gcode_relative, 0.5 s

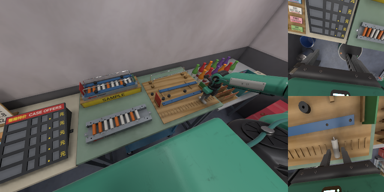R 383 -640 885, 0 0 -100, -1 -100 0, 34. L 352 412 1173, 0 0 -100, 0 -100 0, 110. Base. Head -22 50. Camera 124 -29 1472, 60 -24 -77, -37 -93 0

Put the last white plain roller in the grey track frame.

T1 G91 G1 X-0.1 Y-0.2 Z-16.8
